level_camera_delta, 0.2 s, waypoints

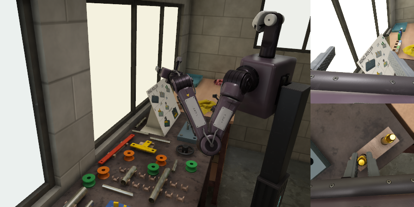R 470 760 1663, -24 91 33, 82 0 58, 16. L 78 327 1294, -19 7 98, 93 32 16, 110. Base. Camera 822, 2 37 93, 100 -4 0

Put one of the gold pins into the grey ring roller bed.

R497464496500495500484 L500500500500500500500 B500500500
